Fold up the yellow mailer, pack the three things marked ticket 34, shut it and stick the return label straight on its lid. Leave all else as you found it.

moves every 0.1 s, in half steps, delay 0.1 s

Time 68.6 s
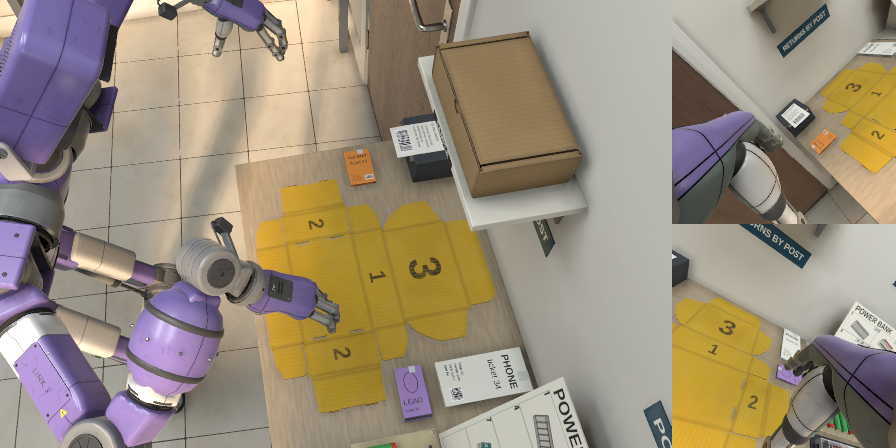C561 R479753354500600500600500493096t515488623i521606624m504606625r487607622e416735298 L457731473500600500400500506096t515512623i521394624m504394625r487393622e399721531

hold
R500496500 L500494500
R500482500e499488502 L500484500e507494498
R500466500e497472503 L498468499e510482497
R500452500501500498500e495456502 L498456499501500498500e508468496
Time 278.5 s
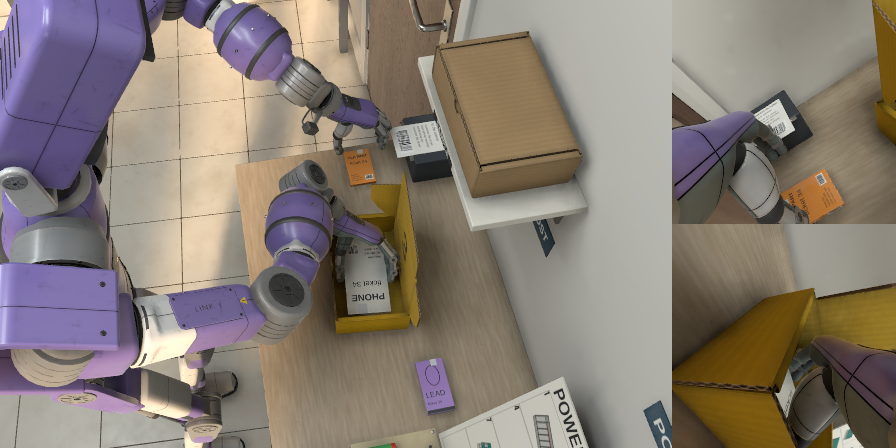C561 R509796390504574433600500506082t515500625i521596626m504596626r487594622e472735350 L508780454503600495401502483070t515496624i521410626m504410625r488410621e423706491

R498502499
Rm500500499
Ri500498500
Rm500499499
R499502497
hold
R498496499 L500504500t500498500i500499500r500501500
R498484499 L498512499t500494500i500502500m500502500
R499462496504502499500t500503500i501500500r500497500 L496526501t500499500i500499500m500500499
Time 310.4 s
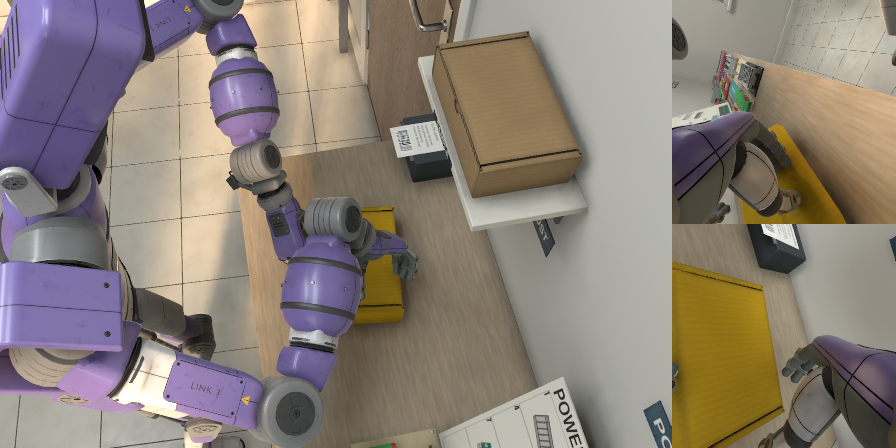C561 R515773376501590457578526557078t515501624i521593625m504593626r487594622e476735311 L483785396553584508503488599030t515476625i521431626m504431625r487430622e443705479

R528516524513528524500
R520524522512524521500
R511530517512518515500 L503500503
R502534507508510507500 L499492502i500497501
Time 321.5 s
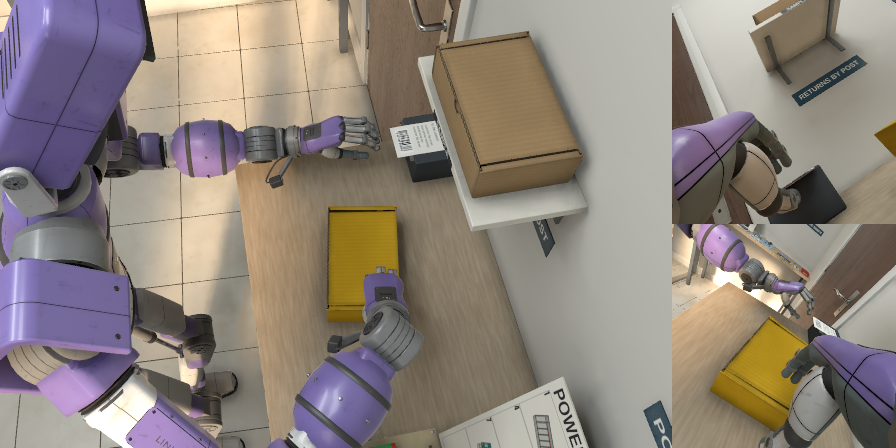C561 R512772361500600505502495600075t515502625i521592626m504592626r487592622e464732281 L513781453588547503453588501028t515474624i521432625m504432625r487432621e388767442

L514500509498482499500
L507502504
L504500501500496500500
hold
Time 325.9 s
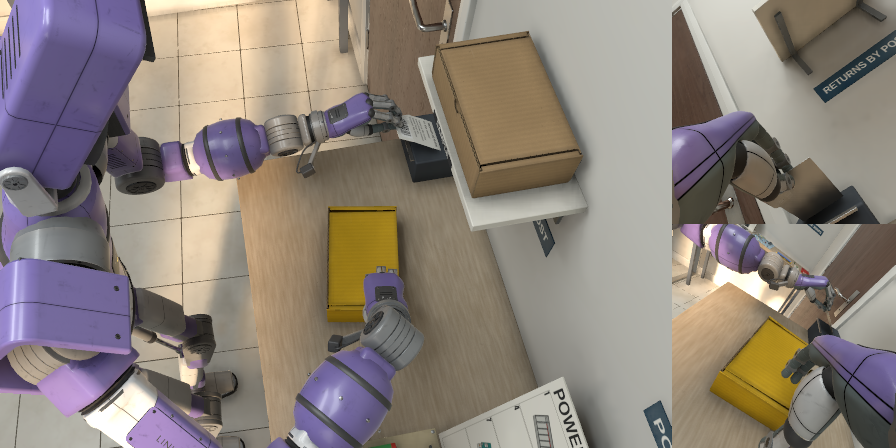C561 R512772361500600505502495600075t515502625i521592626m504592626r487592622e464732281 L525764457587547514453588492000t515457623i521447625m504447625r488452620e399769439

L486472474500534500500
L487494470500538500500t502484493i499511495
L489502471500540500500
L488502468500540500500
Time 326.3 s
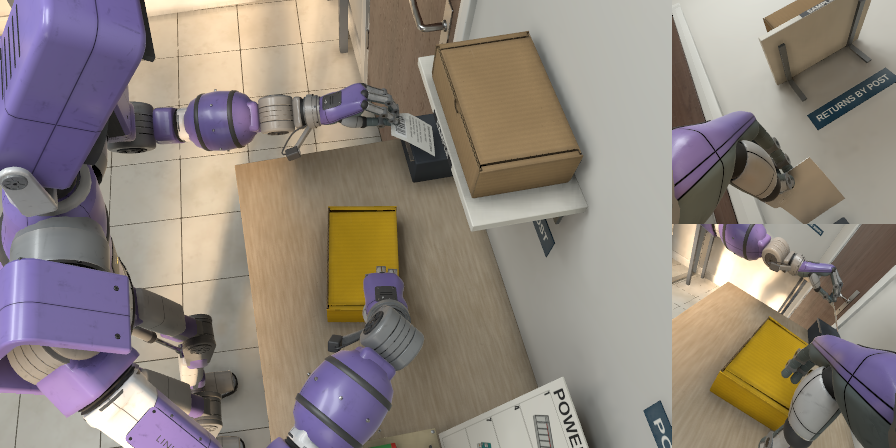C561 R512772361500600505502495600075t515502625i521592626m504592626r487592622e464732281 L522757451588547495453588503000t515457623i520447625m504447625r488452620e395761457

L489500471500540500500
L489502469500540500500
L491500470500540500500
L489500469498540499500
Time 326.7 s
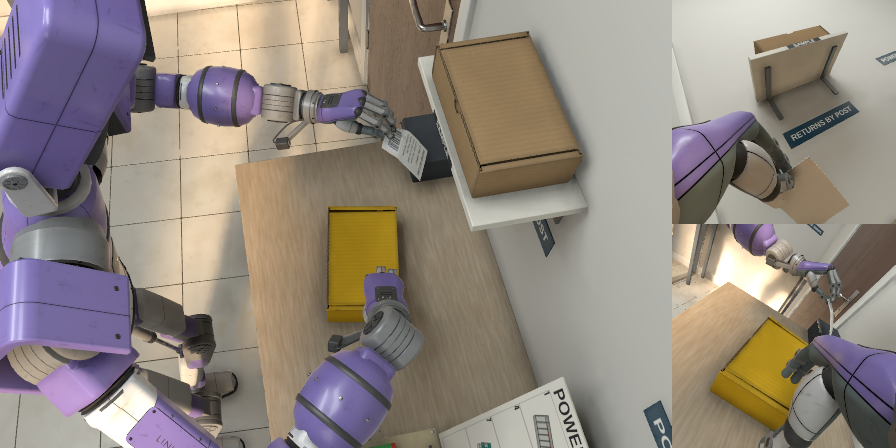C561 R512772361500600505502495600075t515502625i521592626m504592626r487592622e464732281 L520758443583547471456588516000t515457623i520446625m504447625r488453620e397749473

L489500469500540500500
L489502469500540500500
L489500469500540500500
L489502469499540502500
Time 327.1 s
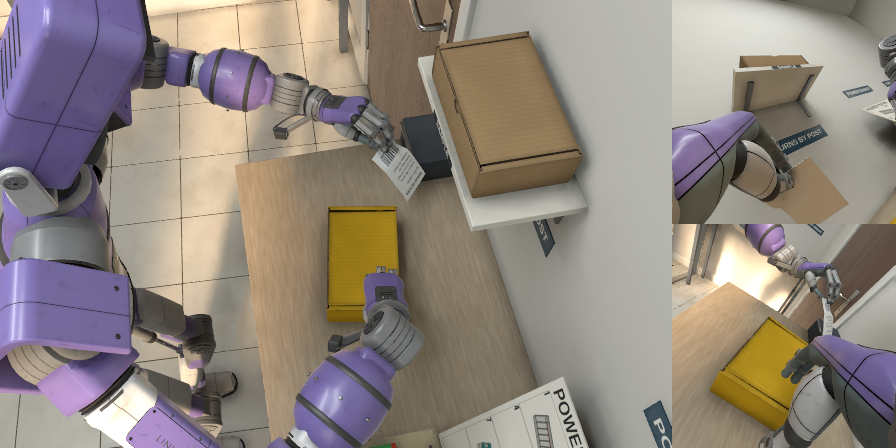C561 R512772361500600505502495600075t515502625i521592626m504592626r487592622e464732281 L517758436572547449462588527000t515457623i520446625m504447625r488453620e405741480

L492502468500540500500
L493500466500540500500
L493500466500540500500
L493500466502540501500
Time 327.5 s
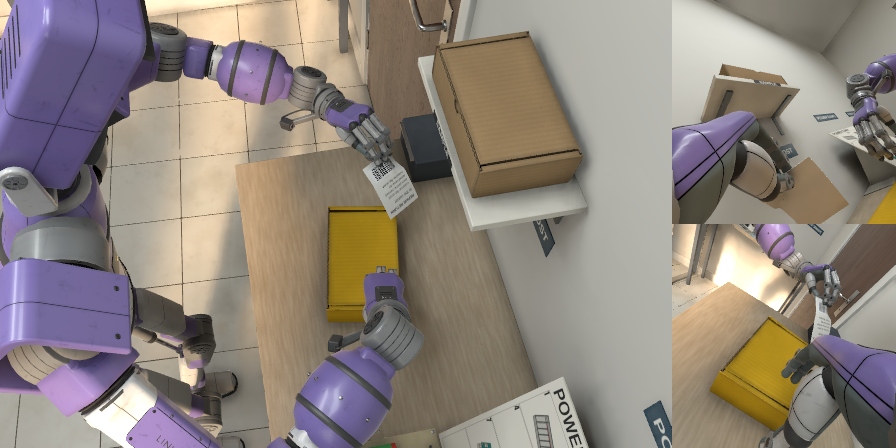C561 R512772361500600505502495600075t515502625i521592626m504592626r487592622e464732281 L515758429555546431471589536000t515457623i520446625m504447625r488453620e414737480

L493502466502540501500
L493502466500538500500
L493502466500538500500
L493500464500540500500
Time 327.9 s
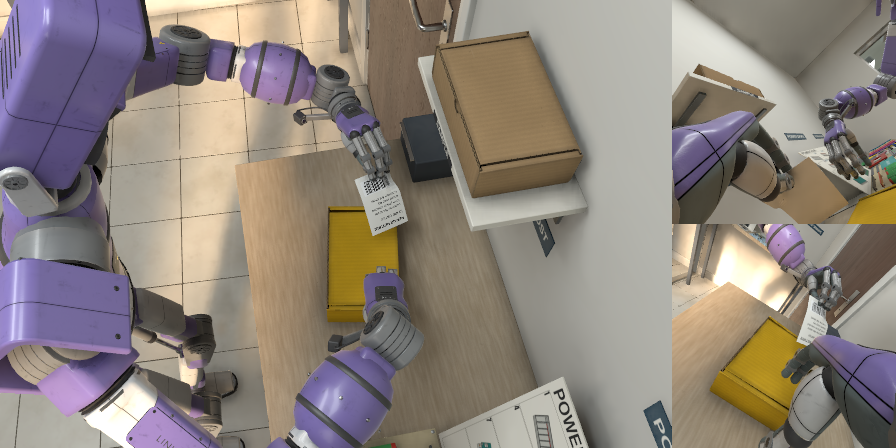C561 R512772361500600505502495600075t515502625i521592626m504592626r487592622e464732281 L512758422534547418483588543000t515457623i520446625m504447625r488453620e426736476

L493500464500540500500t501485493i500512495
L493500466500538500500
L493500466500536500500
L495500473502530501500
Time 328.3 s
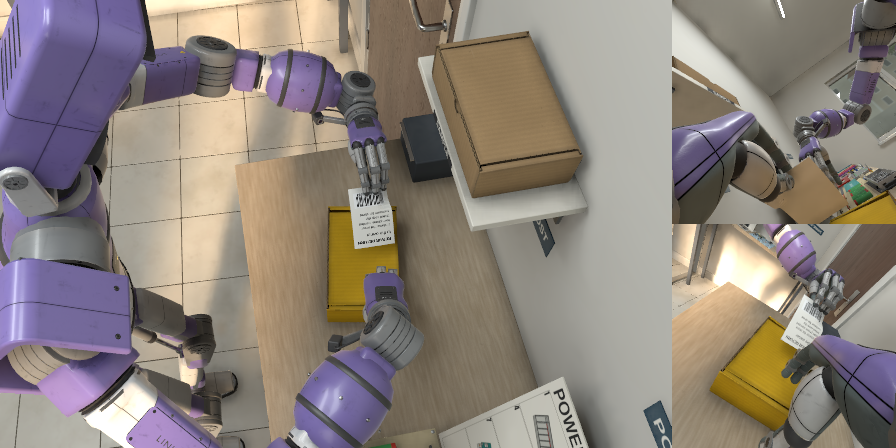C561 R512772361500600505502495600075t515502625i521592626m504592626r487592622e464732281 L510759414510547412495588546000t515457623i520447625m504447625r488453620e439735468

L496500482502520501500
L497500490500512500500
hold
L501500498
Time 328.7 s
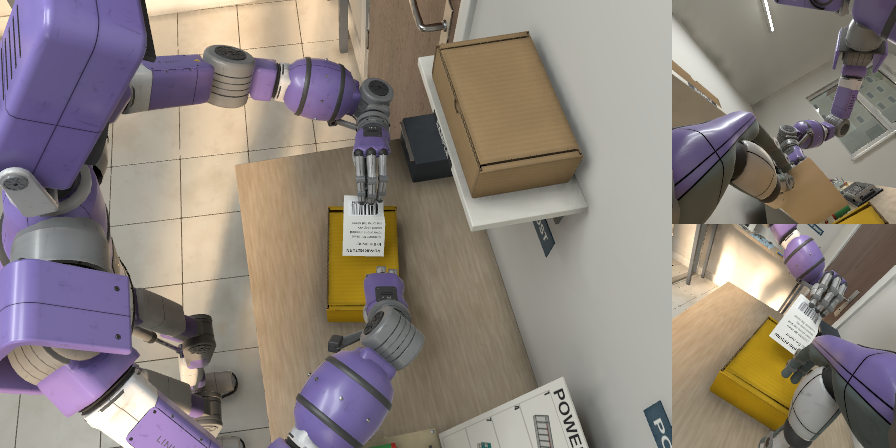C561 R512772361500600505502495600075t515502625i521592626m504592626r487592622e464732281 L508759410496547412502588547000t515457623i520447625m504447625r488453620e447734461

hold
hold
hold
L499506489
L499514478500498500500
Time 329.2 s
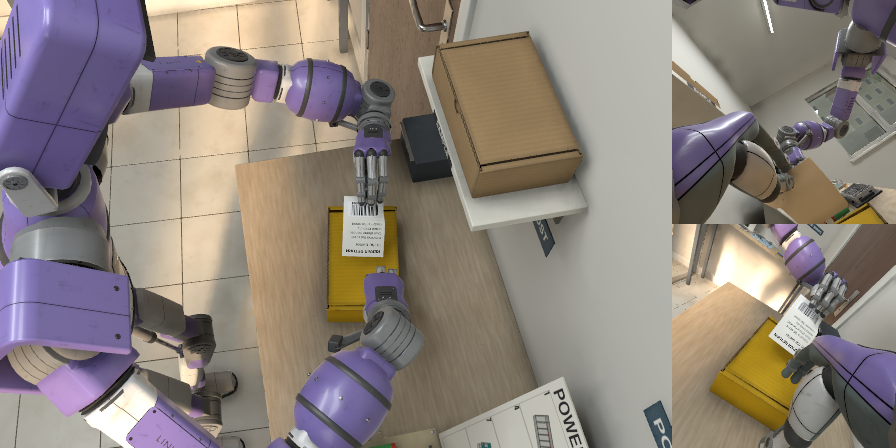C561 R512772361500600505502495600075t515502625i521592626m504592626r487592622e464732281 L508759410495547412503588547000t515457623i520447625m504447625r488453620e447734460

L498526457
L497536448502496501500
L496544463506498500500
L497546490511498499500
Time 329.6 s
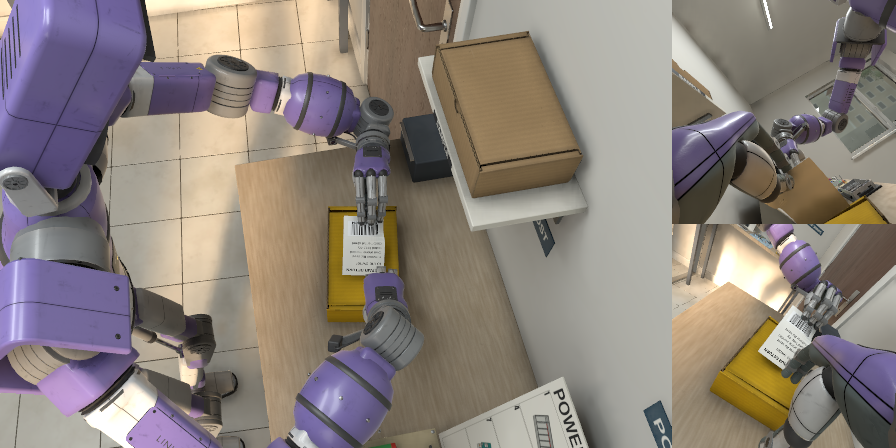C561 R512772361500600505502495600075t515502625i521592626m504592626r487592622e464732281 L508765401497548412502588548000t515457623i520447625m504447625r488453620e447737458

L501542509513498500500
L501542515515500499500
L501540517517500499500
L501536515519500500500
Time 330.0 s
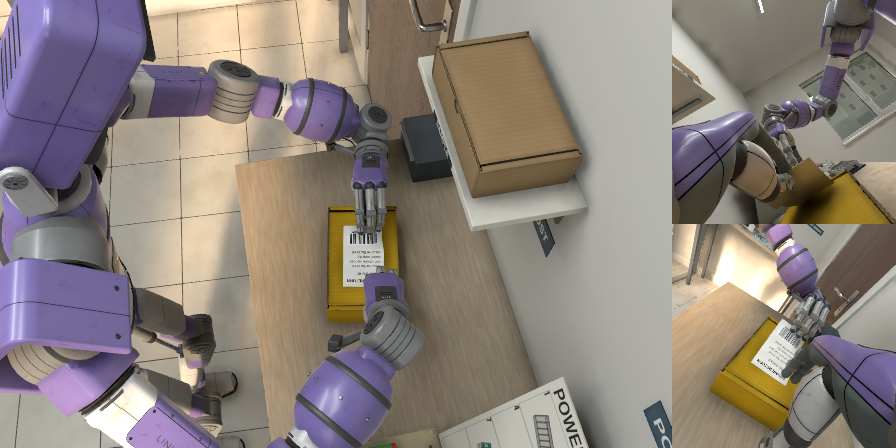C561 R512772361500600505502495600075t515502625i521592626m504592626r487592622e464732281 L508774403497556417502583556000t515457623i520447625m504447625r488453620e448737456

L500530513517500499500
L501522509513500498500
L500514506
hold
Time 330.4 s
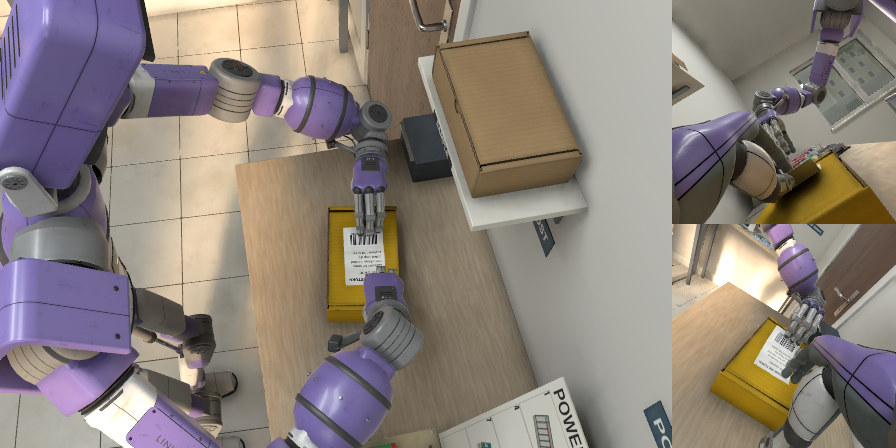C561 R512772361500600505502495600075t515502625i521592626m504592626r487592622e464732281 L508779406498564423502577564000t515457623i520447625m504447624r487451621e449737456

hold
hold
R495506509497500501500 Lt502475488i499517492m501508496r501504498
R487512521494500500500 Lt504467482i499522489m501511495r501505498
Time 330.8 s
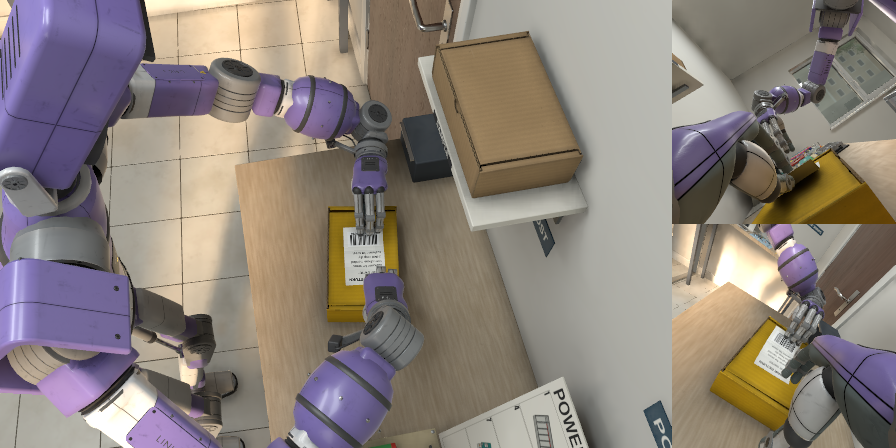C561 R512772361500600505502495600075t515502625i521592626m504592626r487592622e464732281 L508780406498564423502577564000t515458623i521447625m504447624r487451621e449737456

R474522540487500500500 Lt503466481
R468530550485500499500 Li494520489r501505498
R472536543489500501500 Lt504466481i497521489
R485536526494502500500 Lr501506497
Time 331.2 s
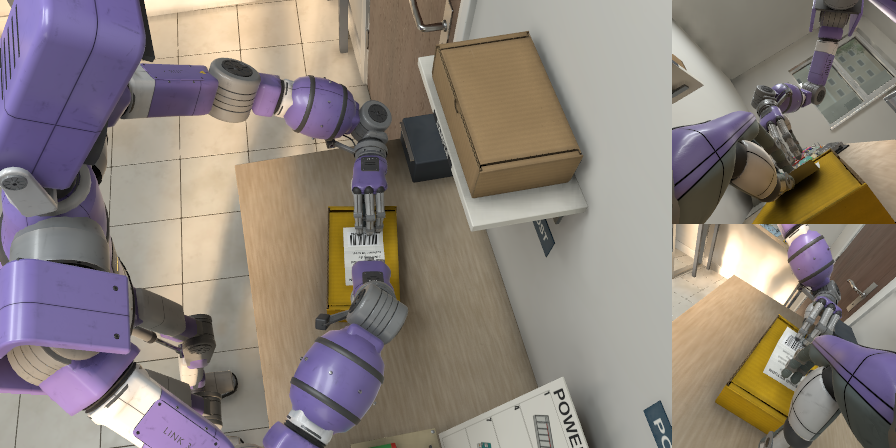C561 R506778369500600497502503600075t515502625i521592626m504592626r487592622e466735286 L508780406498564423502577564000t515457623i522447625m503448625r488452621e449737456

R494532511
R499526504 Lt503474487i498516492m501508496r501504498
L501500498502500501500t501491497i499506498m501503499r501501499
L501500496504500501500t500501500i500499500m500499500r500499500
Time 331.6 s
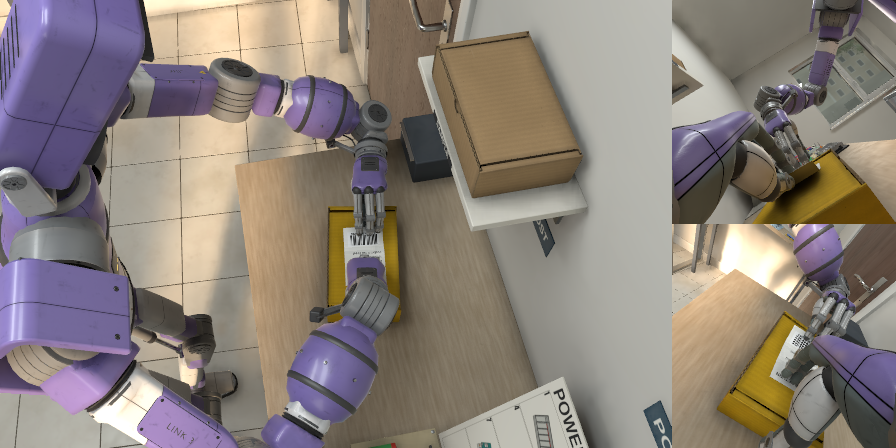C561 R505782371501600496503504600074t515502625i521591626m504590624r487592622e466737289 L508780406498564423503577564000t514458623i522448625m503448625r487452620e449736456

L502498494504498501500t500501500i500498500r500498500
L502496494504498499500t500499500i501500500m499500500r500501500
L502494494508500501500t500499500i500499500m500499500r501500500
Rm499503502 L502494494513500500500t500500499i500497500m500497500r500499500
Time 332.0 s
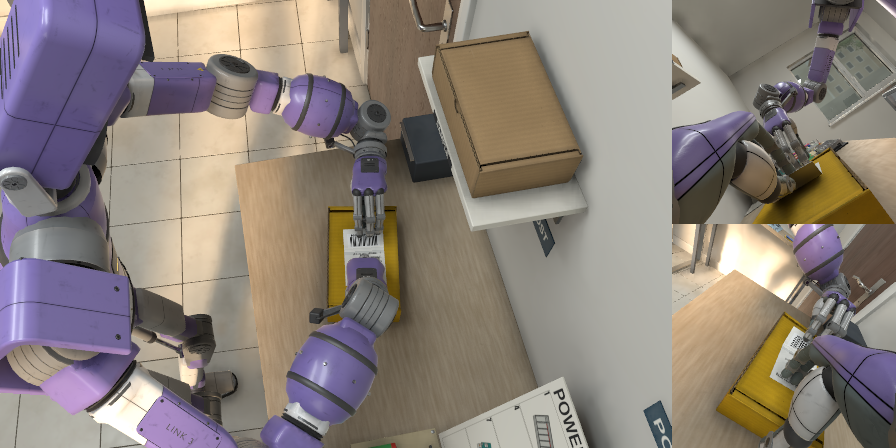C561 R505782372501600497503503600074t515502625i521591626m504590624r487592622e466737288 L508779405498567425502575567000t515460624i522446625m503447625r487449621e447736458

L503496492522500499500t500508499i500491500m500491500r500492500
Rm499504502 L501496492528500499500t500504499i500498500m500497500
R501512496495500502500 L501494492534500499500t500510500i500494500m501494500r500489500
L501496490538500500500t500508500
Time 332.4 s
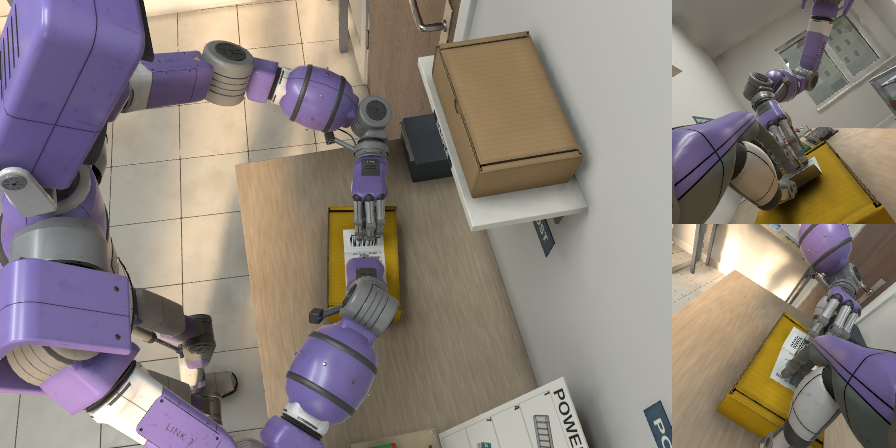C561 R505782372501600497503503600074t515502625i521591626m504590625r487592622e466738288 L508779404498578437502563578009t515465623i522441625m503441625r487442621e446733463

Rm499505502 L501496490537500498500t501513501i499492501m501492501r500491500
L503496492535500497500t501508501i499496501m500496501r500496500
L501496503528498499500t501510500i499494500m500494500r500494500
Rm499506502 L504494514522498499500m500497500r500497500
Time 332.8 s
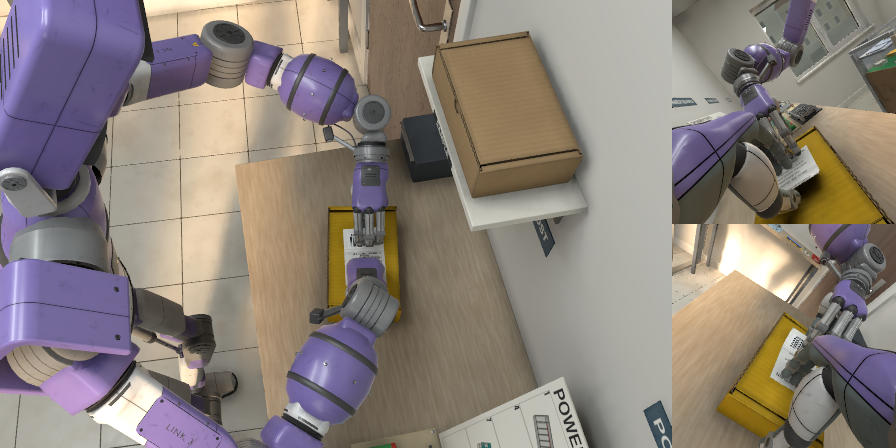C561 R505782371501600497503503600074t515502625i521591626m504590625r487592622e466737288 L508779402499591459503541591026t515476624i521435626m504434625r487433621e447726468

Rm500504501 L502494524519500500500t500509500i500494500m500494500r500495500
L502494530515500499500m500496500
R498514495m500496501 L503492539511500499500t500507500i500494500m500494500r500494500
Rm500494501 L502494543t500499500
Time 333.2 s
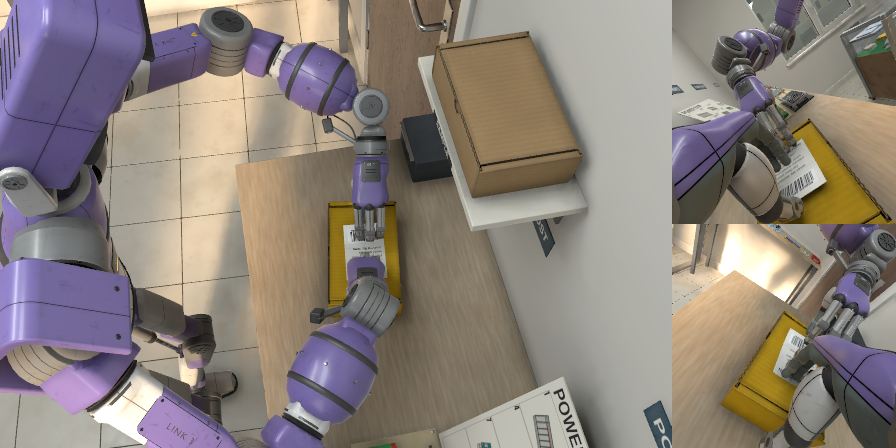C561 R505782372501600497503503600078t515502625i521591626m504598625r487592622e466737289 L508778408500596471502529596041t515484624i521428625m504428625r487428621e447721470

Rm500493501 L504496550497500501500t500500501i500495500m500495500r500494500
Rm501492501 L504500556491500501500i500496500m500496500
Rm501491501 L501514559485500501500t500502500i500496500m500496500r500496500
Rm501490501 L501524559481500500500t500501500r500498500
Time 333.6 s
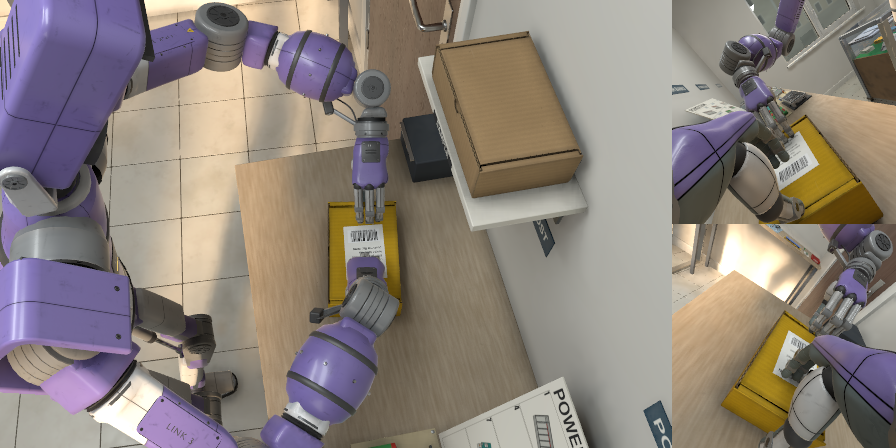C561 R505782372501600497503503600078t515502625i521591626m503598625r487592622e466738288 L508777418499595468502532595047t515485625i521422625m504423625r487422621e445720472

Rm501489501 L500526551483500501500t500502500i500498500m500498500r500498500
Rm501487501 L501518534489500501500
Rm501487501 L503508516496500501500m500499500
Rm501487501
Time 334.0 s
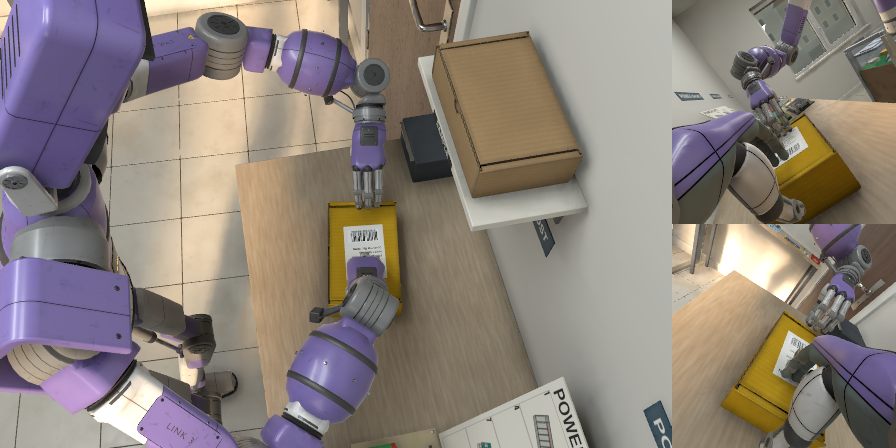C561 R505782372501600497503503600076t515502625i521591626m504595625r487592622e466738289 L508782427499591458502542591052t515487625i521420625m504420625r487420621e444724471

L500502500
Rm501489501
L500502500500500500500
L500502506
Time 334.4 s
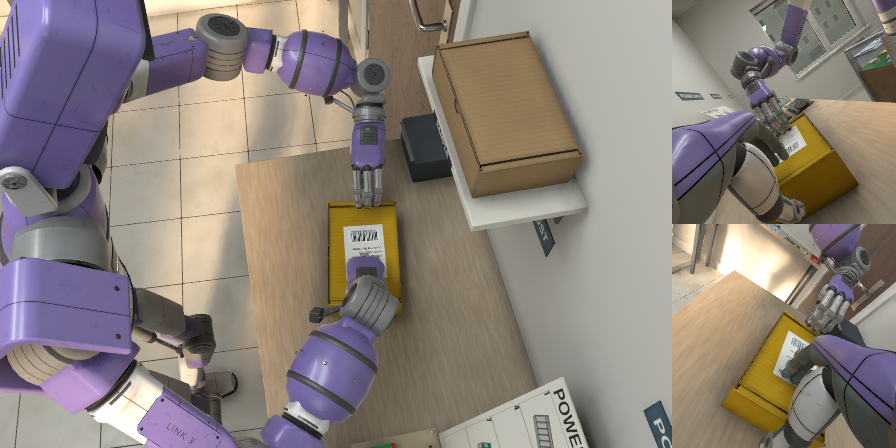C561 R505782372501600497503503600074t515502625i521591626m504590625r487592622e466738289 L508782427499591458502542591052t515487625i521420625m504420625r487419621e445725470

Rm500492500 L498506512500498500500
Rm500493500 L497512514500496500500
R500512494 L498518512
R502508501495498502500m500495501 L499518508500498500500
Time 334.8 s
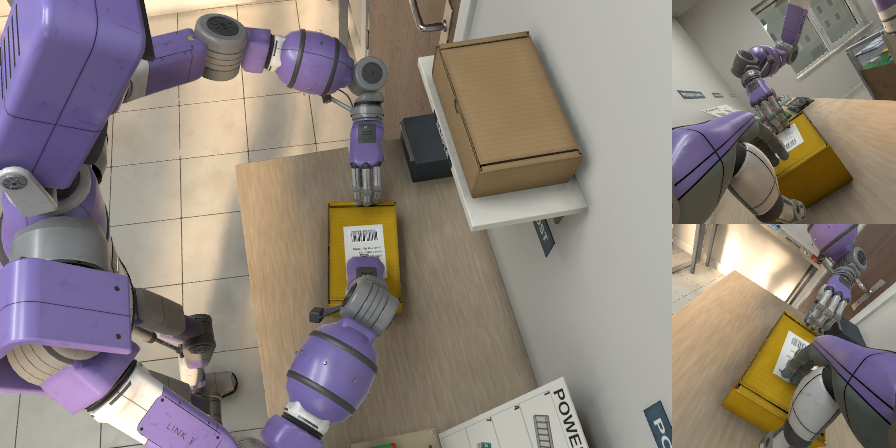C561 R505782372501600497503503600073t515502625i521592626m505588625r487592622e466738289 L507784429500591458501542591052t515487625i521420625m504420625r487419621e444725471

R503504510495494502500m499498501 L499514502
R502504524m499500501 L500508500
R500504536m499504501
R500504544m499508501
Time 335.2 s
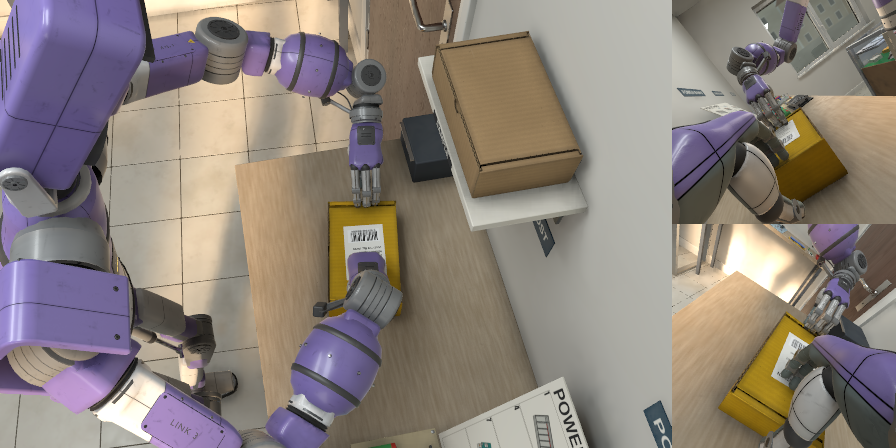C561 R506782375500600496500504600069t515502625i521591626m504581625r487592622e467738291 L507786430500591458500542591052t515487625i521420625m504420625r487419621e444726470

R500504544m500511501 L500502500
R500504544m500512501
R500504544i501500499m500514500
R502506545m499514501
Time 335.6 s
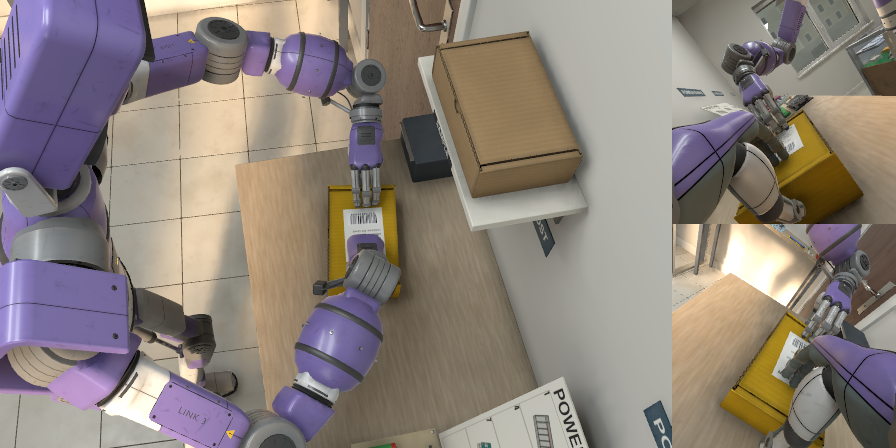C561 R506782384500600495500505600071t515502625i521591626m504584625r487592622e470739299 L507786430500591458500542591052t515487625i521420625m504421625r487419621e444726470

R499506546m499513500
R500506542i500500501m500510501 Lm500498501
R500506542 Lm500497501
R500506536
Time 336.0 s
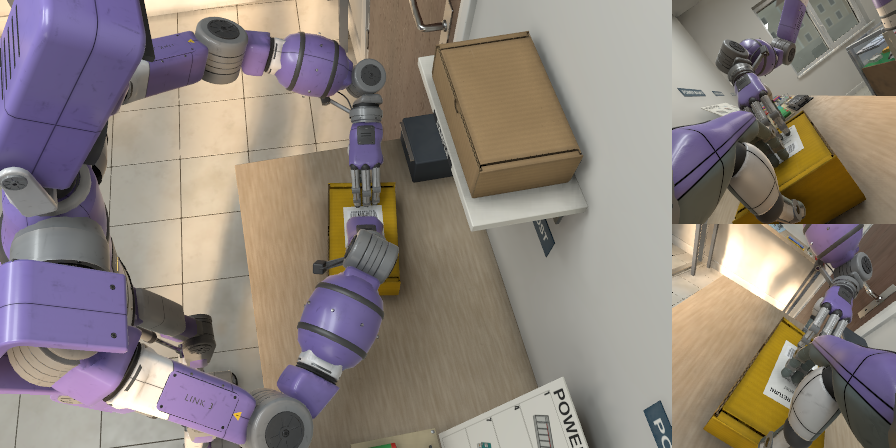C561 R506782393500600495500505600076t515502625i522592625m504594625r487592622e472739306 L507786430500591458500542591051t515487625i521420625m504421625r487419621e444726470

R499504529m500505500
R500494513500500500500m500504500 Lm501496501
R499480497504500501500m500502501
R495462471510500501500m500497501 L501492498
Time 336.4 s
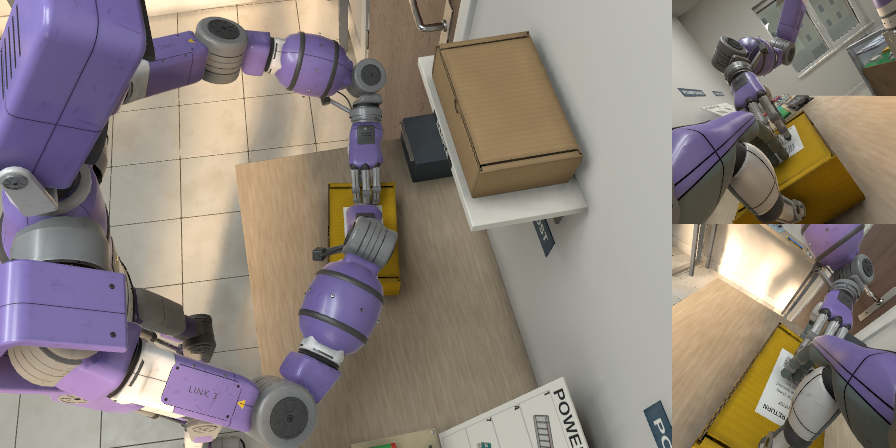C561 R505781397500600496500504600078t515502625i522591626m504598625r487592622e473740311 L507786430500590457500543590052t515487625i521420625m504420625r487419621e444726470

R489454446515500501500m500494500 L499480497
R480460417517500499500 L497458501m500499500
R473468400517500499500m500497500 L493440508502496501500t500503499i500496500m499498499r500496500
R470476395515500501500m500498500 L476432519506490502500t500508499i500491500m499493499r500491500
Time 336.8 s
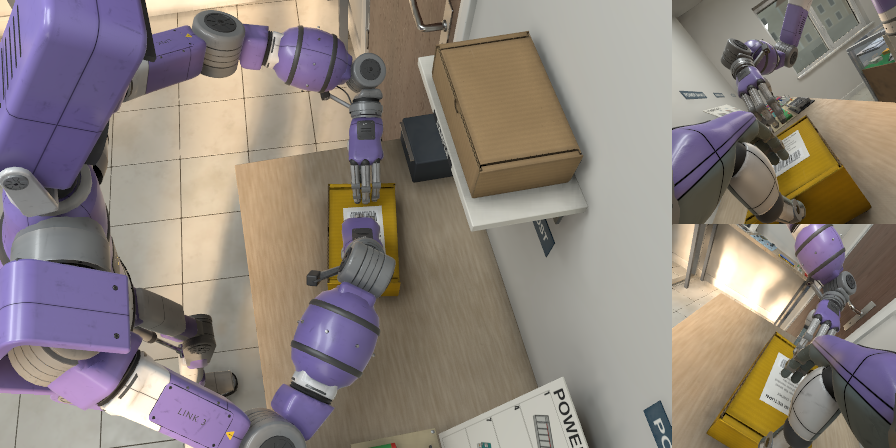C561 R503773385500600506500494600075t515502625i521591626m504593626r487592622e470739298 L507780430500591458500542591053t515487625i521420625m505418626r487419621e443724472

R471478393515500501500e440474391 L457432532508482501500t500510500i500489500m500491500r500489500
R472480402515500501500 L449442538508480501500i500493500
R475482411515500501500 L454450535508482501500m500497500
R482488435510500501500 L468466525506486502500
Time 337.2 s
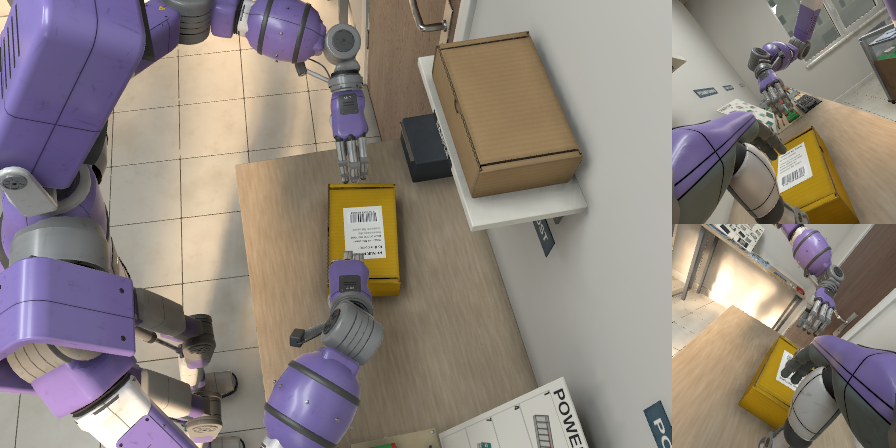C561 R497768365501599517500483599075t515502625i521591626m504591626r487592622e458734276 L499767437505593464489537592073t515497624i521409625m504409626r487408621e430716485

R489494458506500502500 L480480516504492501500
R496498482 L491492508
L497498503500500500500
R500500500
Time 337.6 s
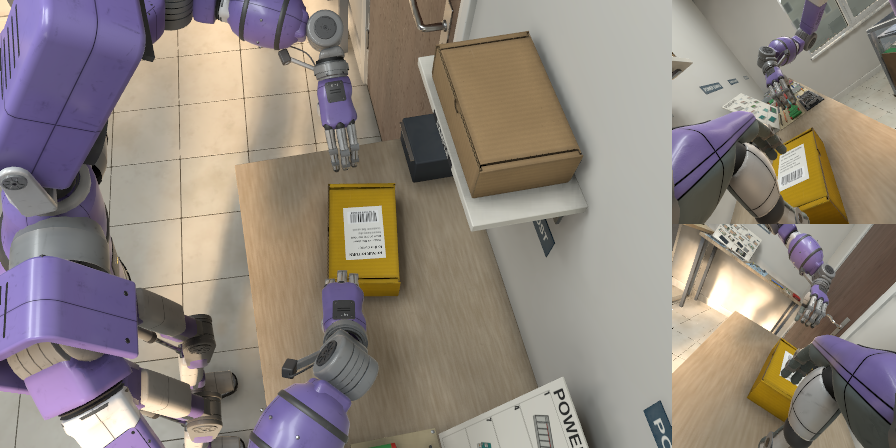C561 R495766358500598521501479598075t515502625i521591626m504591626r487592622e451731268 L495764439506594466484534593074t515498624i521409625m504409625r487408621e422711490

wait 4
L502502501
hold
L500502500
hold
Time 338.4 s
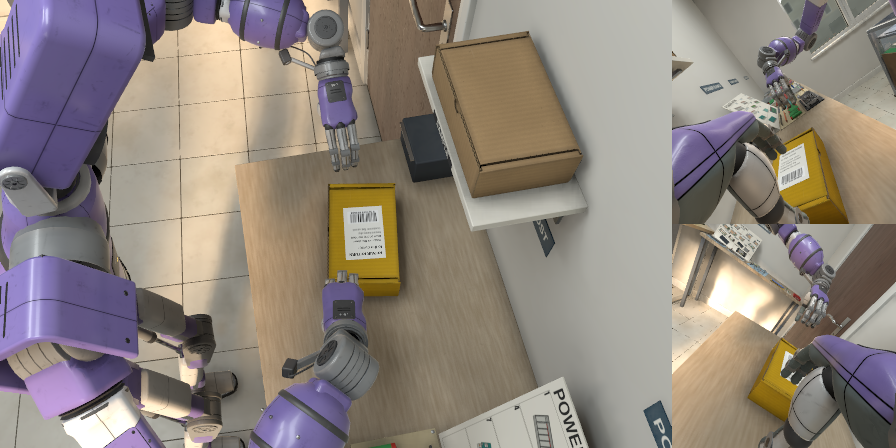C561 R495766358500598521501479598075t515502625i521591626m504591626r487592622e451731268 L495764440506594466484534593074t515498624i521409625m504409625r487408621e422712489

hold
L505506491504500499500
L511514480510504501500
L521528463520508503500
L532540450527510503500
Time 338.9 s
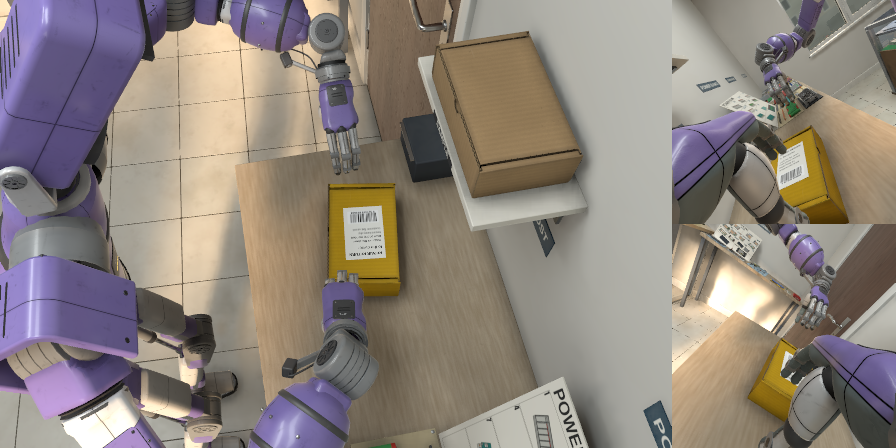C561 R495766358500598521501479598075t515502625i521591626m504591626r487592622e451731268 L496765438505595469485531594074t515498624i521409625m504409625r487408621e424712489

L538548437533512503500
L536550438533512503500e574498456
L524550453531508502500
L513544473523504501500
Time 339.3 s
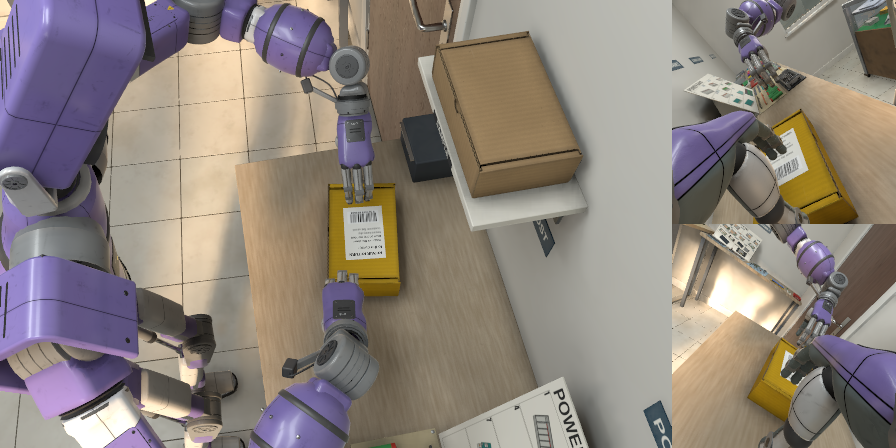C561 R495766358500598521501479598075t515502625i521591626m504591626r487592622e451731268 L503775428501599489492511599074t515498624i521409625m504409625r487408621e437713481

L504534489516502501500
L500528494511500499500
L499518496
L498506499
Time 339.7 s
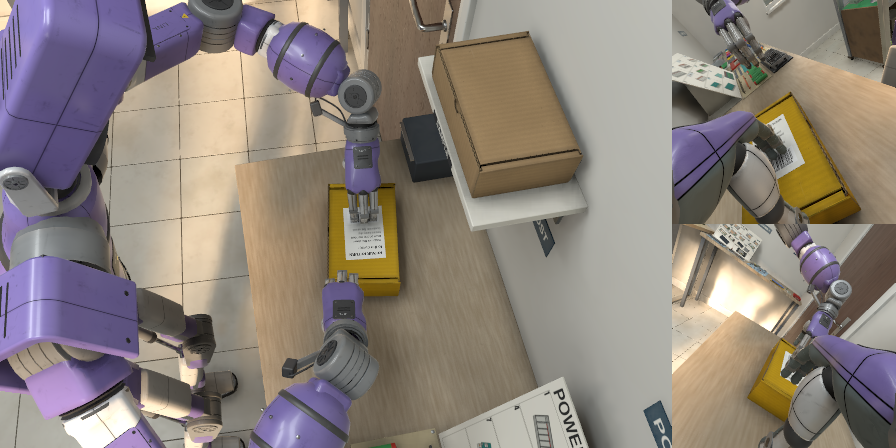C561 R495766358500598521501479598075t515502625i521591626m504591626r487592622e452731268 L505782424500600502494498600073t515498624i521409625m504409625r487408621e443713477

L499496504
L499488510m500498501
L501488522502500501500
L500496532
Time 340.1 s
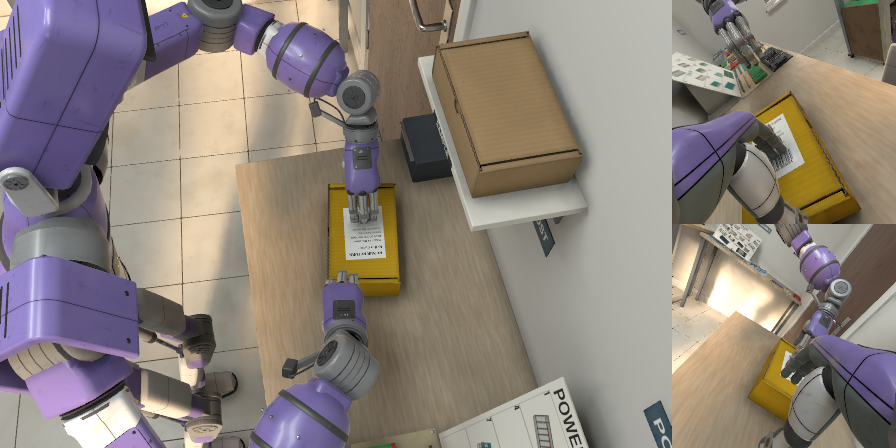C561 R495766358500598521501479598075t515502625i521591626m504591626r487592622e451731268 L505781425500600503494497600074t515498624i521409625m504408625r487408621e443713478

L500510525
L500518513
L499516502
hold
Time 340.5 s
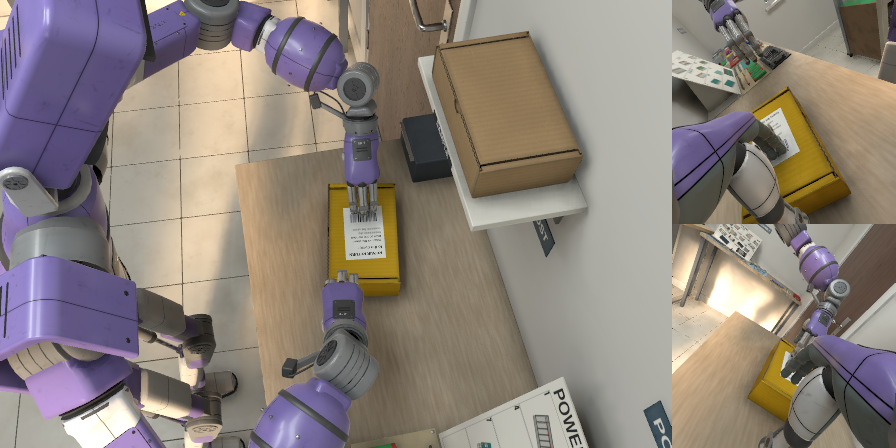C561 R495766358500598521501479598075t515502625i521591626m504591626r487592622e451731268 L505782429500600503494497600074t515498624i521409625m504408625r487408621e442713478

Lm500500501
hold
L499506502
L501496504499500502500
L499480510495500502500
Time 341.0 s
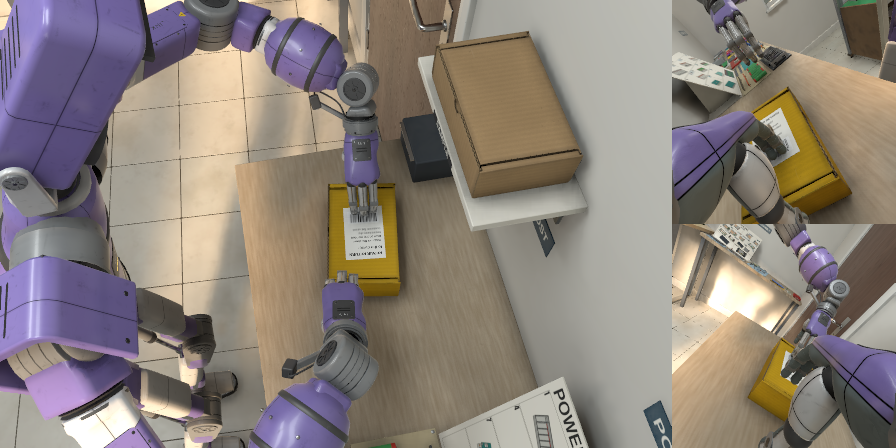C561 R495766358500598521501479598075t515502625i521591626m504591626r487592622e451731268 L505782429501600502494498600074t515498624i521409625m504409625r487408621e441713478

L493458527487498500500
L484440545480496497500
L472440571473492497500
L466446588471490499500
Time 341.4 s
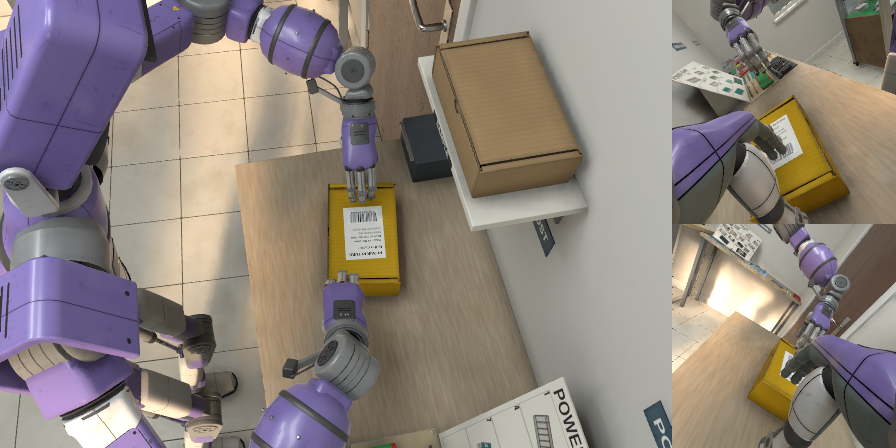C561 R495766358500598521501479598075t515502625i521591626m504591626r487592622e452731268 L503775434501600494493506600074t515498624i521409625m504409626r487408621e437711482

L465456591471490499500
L468462580475490498500
L476472557482492498500
L483482537487496500500
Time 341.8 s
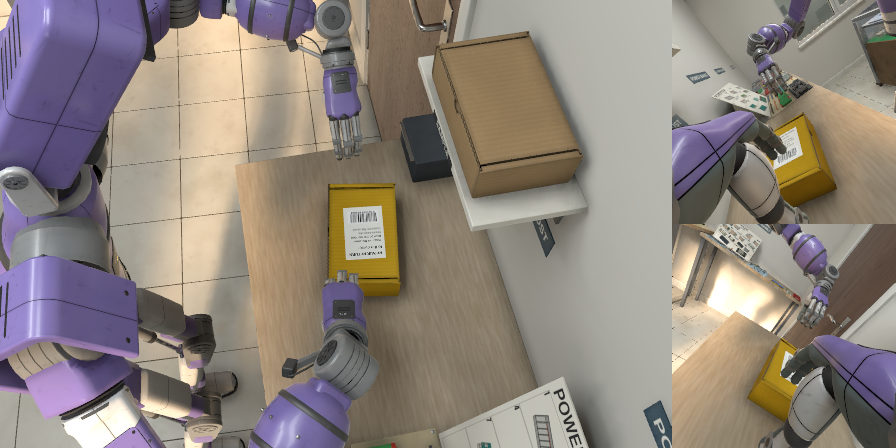C561 R495766358500598521501479598075t515502625i521591626m504591626r487592622e451731268 L496765450504597475486526596074t515498625i521409625m504409626r487408621e424709490

L492492516
hold
hold
hold
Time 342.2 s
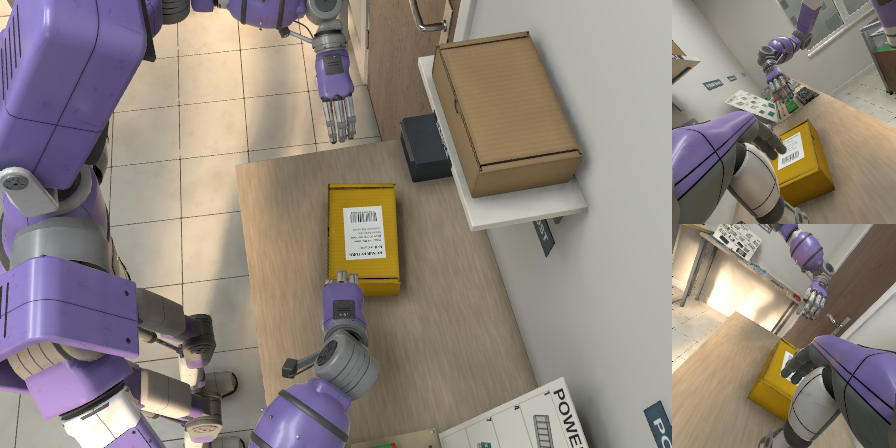C561 R495766358500598521501479598075t515502625i521591626m504591626r487592622e451731268 L494762455505595469484531594074t515498625i521409625m504409626r487408621e421709491

hold
hold
hold
hold
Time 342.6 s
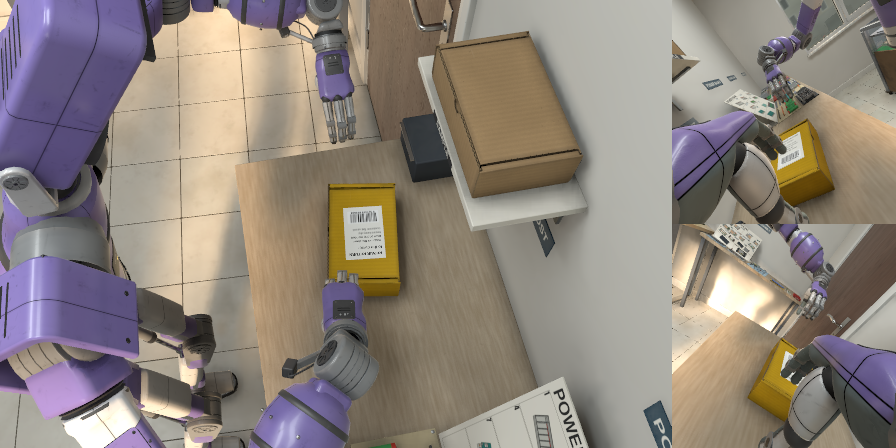C561 R495766358500598521501479598075t515502625i521591626m504591626r487592622e451731268 L494762455505595469484531594074t515498625i521409625m504409626r487408621e421709491

hold
hold
hold
hold
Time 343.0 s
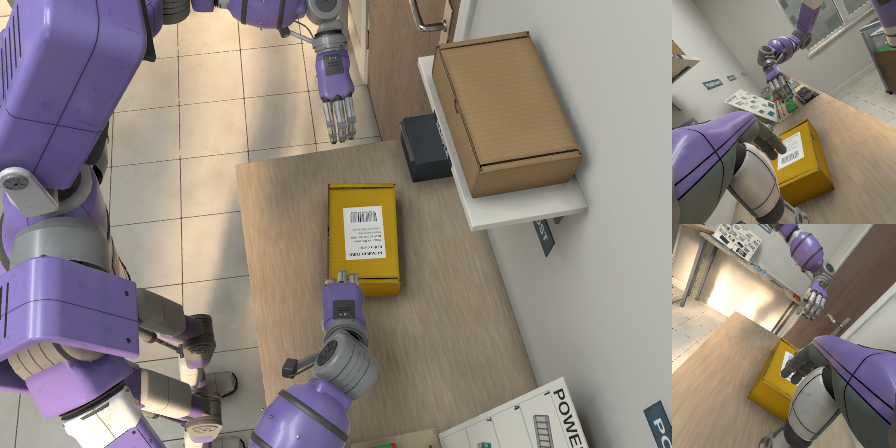C561 R495766358500598521501479598075t515502625i521591626m504591626r487592622e451731268 L494762455505595469484531594074t515498624i521409625m504409626r487408621e421709491

done
